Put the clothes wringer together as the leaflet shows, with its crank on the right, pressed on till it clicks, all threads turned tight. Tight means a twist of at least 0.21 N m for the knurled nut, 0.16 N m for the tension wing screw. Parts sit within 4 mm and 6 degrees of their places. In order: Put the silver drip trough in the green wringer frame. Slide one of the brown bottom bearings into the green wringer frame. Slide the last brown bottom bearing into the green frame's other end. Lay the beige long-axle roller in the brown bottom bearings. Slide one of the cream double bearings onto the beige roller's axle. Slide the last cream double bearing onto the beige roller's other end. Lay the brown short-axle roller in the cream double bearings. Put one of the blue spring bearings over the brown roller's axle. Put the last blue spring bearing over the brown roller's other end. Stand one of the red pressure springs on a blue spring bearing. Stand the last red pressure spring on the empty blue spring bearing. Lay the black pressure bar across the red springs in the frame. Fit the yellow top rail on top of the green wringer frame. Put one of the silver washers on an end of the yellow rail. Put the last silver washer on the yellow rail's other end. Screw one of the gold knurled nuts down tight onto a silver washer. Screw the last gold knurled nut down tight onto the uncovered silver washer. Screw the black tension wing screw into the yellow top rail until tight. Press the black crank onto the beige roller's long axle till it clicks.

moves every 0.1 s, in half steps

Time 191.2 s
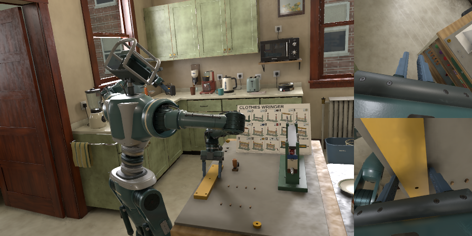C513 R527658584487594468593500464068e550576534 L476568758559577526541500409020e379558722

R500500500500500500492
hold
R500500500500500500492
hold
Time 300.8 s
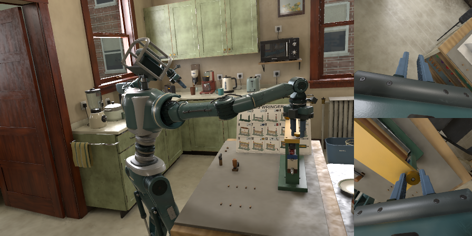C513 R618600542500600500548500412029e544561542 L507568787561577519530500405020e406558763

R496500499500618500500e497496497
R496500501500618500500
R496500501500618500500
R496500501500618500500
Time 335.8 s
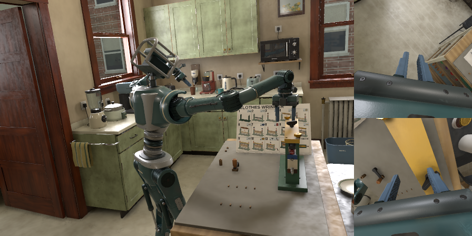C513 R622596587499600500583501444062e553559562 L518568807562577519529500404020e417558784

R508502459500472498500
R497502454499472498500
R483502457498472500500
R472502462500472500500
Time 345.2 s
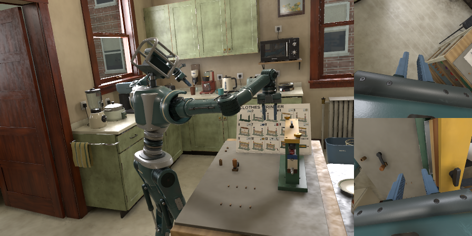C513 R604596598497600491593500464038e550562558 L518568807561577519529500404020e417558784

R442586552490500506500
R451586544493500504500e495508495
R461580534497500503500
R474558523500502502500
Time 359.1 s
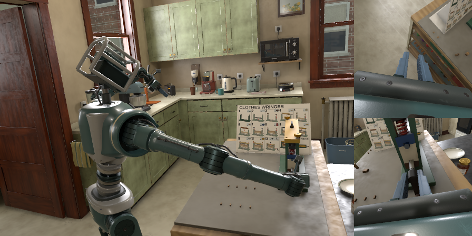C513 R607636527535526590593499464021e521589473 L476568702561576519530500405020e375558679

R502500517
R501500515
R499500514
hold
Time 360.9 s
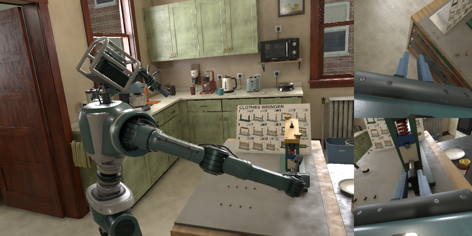C513 R607636527535525590593499465021e521589473 L476568702561576519530500405020e375558679

R500504510
R497502512
hold
R495500511
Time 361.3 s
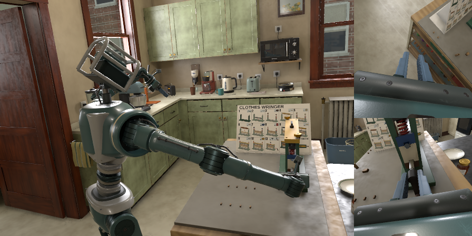C513 R607637528535525590593499464021e521589472 L476568702561577519530500405020e375558679

R497498512
R497496512
R501498504
R501498502
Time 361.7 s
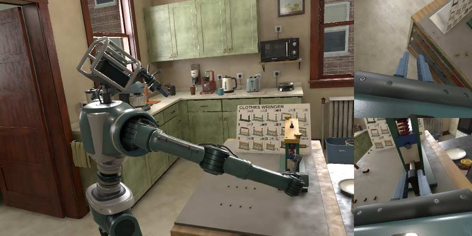C513 R607637529534526590594499465021e521589472 L476568703561577519530500405020e375558679

R503498505500502498500
R504498507
R504498509
R505498512502502500500
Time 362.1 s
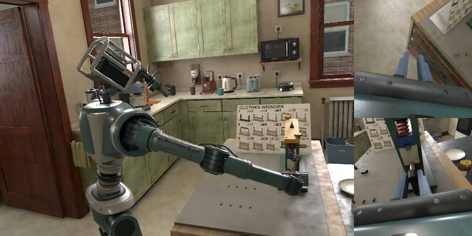C513 R608637531536526590593498463021e521589473 L476568703561577519530500405020e375558679

R505498514
R505498515
R506498518500502498500
R505500522
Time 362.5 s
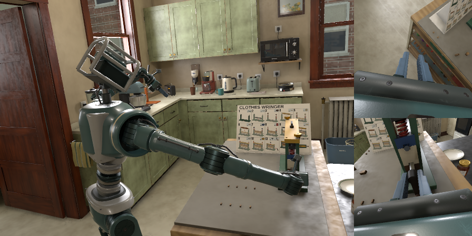C513 R608637531537526589593498463021e521589473 L476568702561577519530500405020e375558679

R507498524
R506498526
R507498530502498500500
R507498532
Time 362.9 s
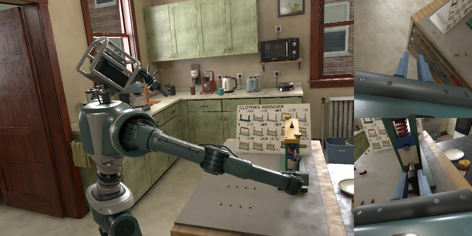C513 R609637531536526589593498463022e522589474 L476568702561576519530500405020e375558679

R506498534
R504498534
R504498536
hold
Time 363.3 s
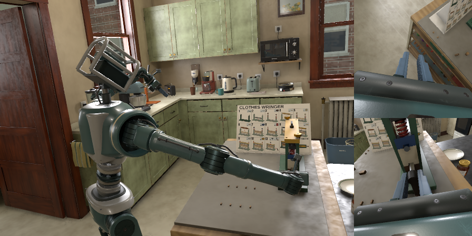C513 R609637531537526589593498463021e522589474 L476568702561576519530500405020e375558679

R504500536502496500500
R503500538
hold
R503500538502498499500
hold
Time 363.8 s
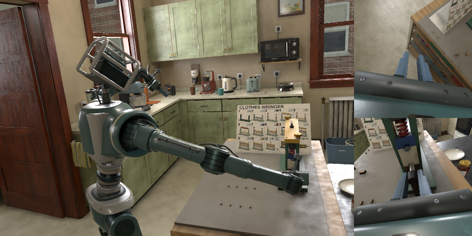C513 R609637531536527589593498463021e522589475 L476568702561576519530500405020e375558679

R501502504500500502500
hold
hold
hold
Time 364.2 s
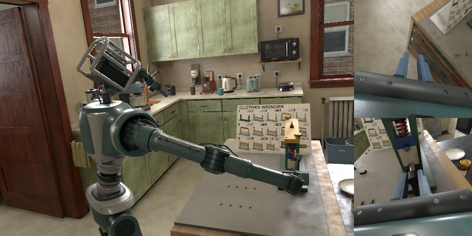C513 R609637531536527590593498463021e522589475 L476568703561577519530500405020e375558679

hold
R501502506
R501502504
R500502502
R500502500
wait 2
R499502498
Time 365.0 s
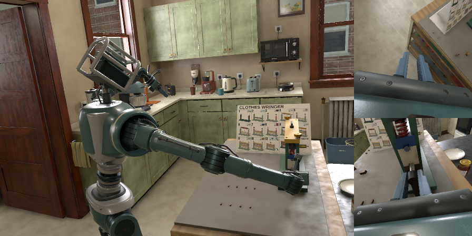C513 R609637531536527590593498463021e522589474 L476568703561577519530500405020e375558679

R497502495
R497502493
R498502491
hold
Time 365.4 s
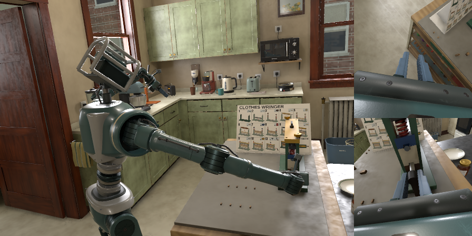C513 R608637531536527590593498463021e522589474 L476568703561577519530500405020e375558679

hold
R499502496
hold
R499502496500500500516
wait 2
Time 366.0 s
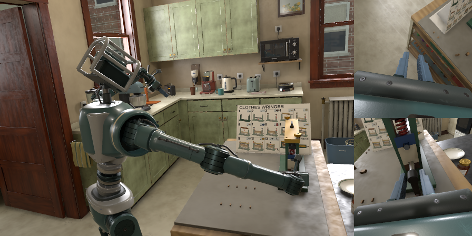C513 R608637530536527589593498463033e521589474 L476568703561577519530500405020e375558679

hold
R498500500
R494500484
R487500466
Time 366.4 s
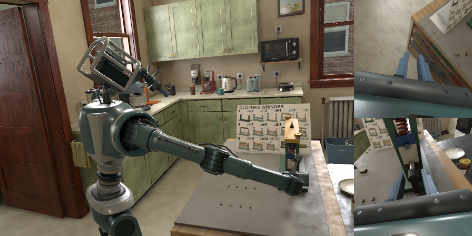C513 R608637529536527590593498463037e521589472 L476568703561577519530500405020e375558679

R481500450
R475500441
R474500436
R477498441
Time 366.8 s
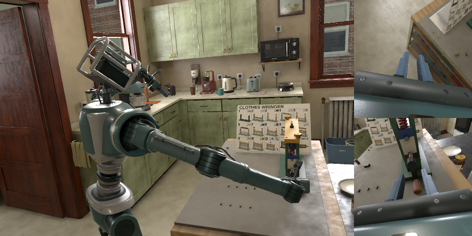C513 R603637516536527589593498463037e517587464 L476568703561577519530500405020e375558679

R484500455
R490500473
R495500486
hold
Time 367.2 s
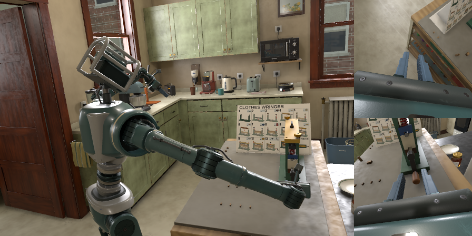C513 R600637509536527589593498463037e514586461 L476568703561577519530500405020e375558679

hold
hold
hold
hold
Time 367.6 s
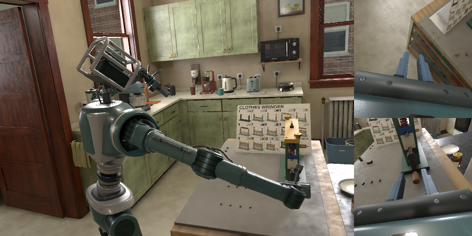C513 R600637509536527590593498463037e514586461 L476568703561577519530500405020e375558679

hold
hold
hold
hold
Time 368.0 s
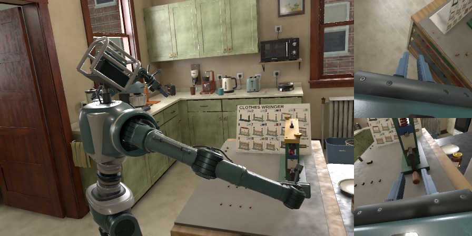C513 R600637509536527590593498463037e514586461 L476568703561577519530500405020e375558679

done
